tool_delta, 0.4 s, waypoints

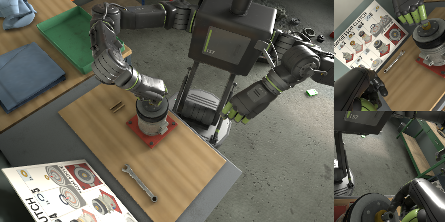R -9 594 387, 2 100 0, 99 -2 16, 4, tips 17 33 107, 18 59 108, 6 44 64, -10 43 57, -22 41 52. L 241 553 321, -1 100 0, 88 1 48, 21, tips 16 -22 106, 17 -72 108, 6 -44 74, -10 -40 66, -21 -39 59. Camera 799, 6 86 50, 100 -7 0

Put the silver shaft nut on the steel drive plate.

R500501502500500501496t500506497i501493497m500500500r500500500l500501499 L500500500499499499501t500501500i500500500m500500499r500500500l500500499
